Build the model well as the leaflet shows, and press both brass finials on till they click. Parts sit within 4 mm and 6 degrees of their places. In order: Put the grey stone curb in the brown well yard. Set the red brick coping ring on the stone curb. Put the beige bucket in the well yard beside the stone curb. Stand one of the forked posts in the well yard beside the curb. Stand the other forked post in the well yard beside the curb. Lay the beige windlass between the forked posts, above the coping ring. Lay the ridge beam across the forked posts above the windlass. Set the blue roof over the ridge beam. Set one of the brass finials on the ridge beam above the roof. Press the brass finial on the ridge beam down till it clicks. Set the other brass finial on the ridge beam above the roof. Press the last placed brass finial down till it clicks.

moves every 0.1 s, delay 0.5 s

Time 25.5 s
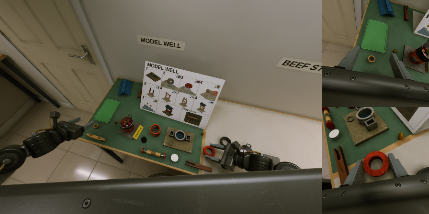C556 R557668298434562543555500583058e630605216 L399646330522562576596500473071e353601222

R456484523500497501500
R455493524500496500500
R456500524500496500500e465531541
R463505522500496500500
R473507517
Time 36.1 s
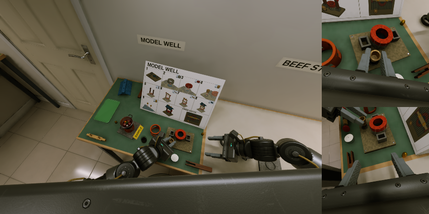C556 R553657300430566527535500594072e639600233 L511665310557561555569500428023e411640246

L500505499e495497509
L500504499e495497510
L500504500e496498509
L499504500e496498509
L499504500e496498509
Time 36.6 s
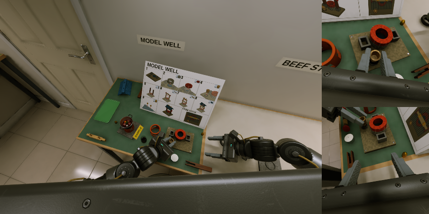C556 R552657300430566527535500594072e639600234 L511666310557561555569500428023e411640246

L499503500e497498509
Le498498506
L500501500
hold
hold
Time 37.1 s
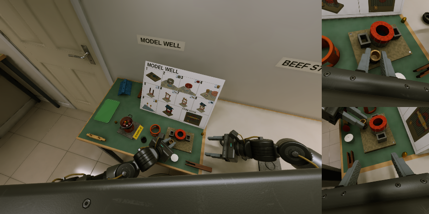C556 R552657300430566527535500594072e639600234 L511668310557561555569500428023e408639251

L500501500500500501515
hold
hold
hold
hold
hold
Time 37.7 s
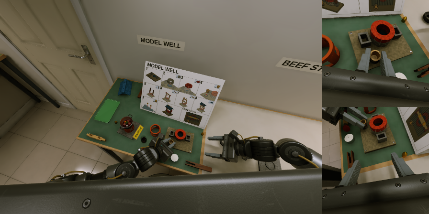C556 R552657300430566527535500594072e639600234 L511669310557561555569500428023e407638253

R507500496 L495492495
R514500491 L492485491500501500500
R522500485e510479482 L494483487500506500500
R526500483 L500485486500511501500
R523500485 L506486484499515502500
R517501490 L510487483499518502508
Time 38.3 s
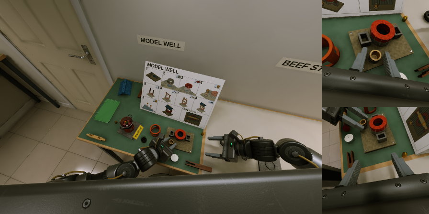C556 R552657300430566527535500594072e639600234 L510669310557562555569501428038e407638253

R509501496 L511488483499519502500
L511490483499519502500
L512491483499520502500
L514494483499520503500
L515496484499520503500
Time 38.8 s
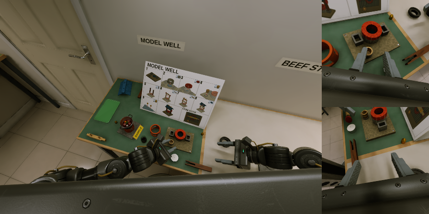C555 R564657293430566527535500594072e644589227 L510661303564563544556501417038e401635258

L518497485499520503500
L520499484498520503500
L522500484498520503500
L524502483499520502500
L527503484499519502500
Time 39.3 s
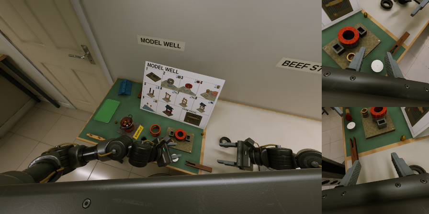C556 R565658292430566527535500594072e645587225 L516656294572566521526503403046e401627278

L527505485499518502500
L524506487499515502500
L516509491500510501500
L510510495500505501500
L503507498500502500500
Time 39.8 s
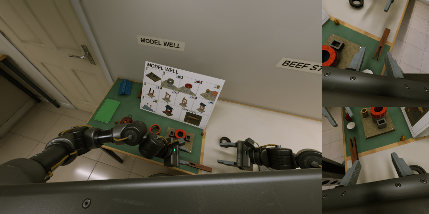C556 R565658292430566527535500594072e644587225 L527656286572569494491501400046e414620294

hold
hold
hold
L504508499
L507517498
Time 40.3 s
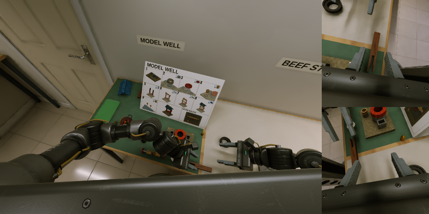C556 R565658292430566527535500594072e644587225 L537660281568571480472500404046e428618299

L509522497
L509522497500499500500
L508519497
L505513499
L503507499
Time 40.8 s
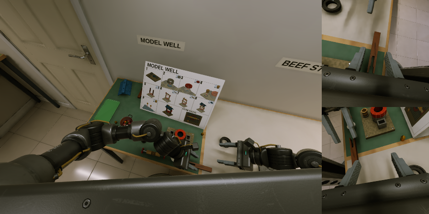C556 R565658292430566527535500594072e644587225 L538663281568571480471500404046e428618298

hold
hold
L499499500500500500460
L499499500500500500460
L500500501500500500460
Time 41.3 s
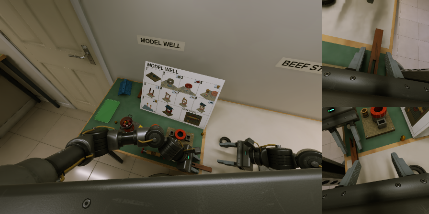C556 R565658292430566527535500594072e644587225 L541672280568571480472500404046e432622294

L500500501
hold
hold
L500500499500500500460
L500500499500500500472
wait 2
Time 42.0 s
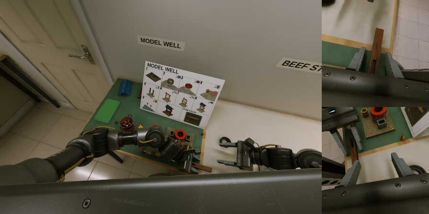C556 R565658292430566527535500594072e644587225 L542672280568571480472500404046e432622294

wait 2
L499491500
L497483501499499500500
L493481506493493502500
L488483510487486504500
L481481516481481506500
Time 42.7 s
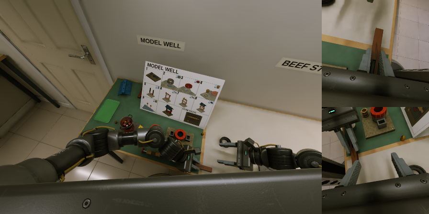C556 R565658292430566527535500594072e644587225 L542672280568571480472500404019e432622294

L476478521478478506500
L475476523477476507500
L476478522476475507500
L479478521476475507500
L482480519476476507500
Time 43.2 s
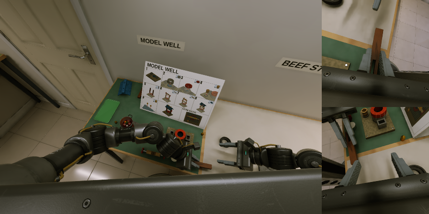C556 R565658292430566527535500594072e644587225 L539665282568571480482490402019e429621296

L484482518476476507500
L486483517477475507500
L488485516477475507500
L490487515476475507500e493490509
L491488514476476507500e492487511
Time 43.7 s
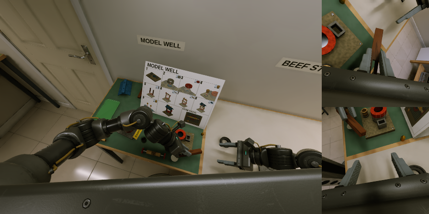C556 R565658292430566527535500594072e644587225 L527654293568571480525452416019e420616300

L492490514477476507500e494489509
L493492514477476506500e493488509
L494494513476475506500e492487509
L494495513476475507500
L495496512477476507500
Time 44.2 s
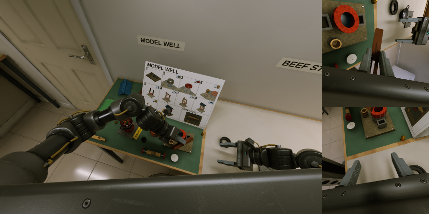C556 R565658292430566527535500594072e644587225 L520645302568571480561431461019e416611304

L495498512477476507500
L495500513477476507500e496495503
L494503513477476507500e494493504
L493504515477475507500e494495502
L492506514476475506500
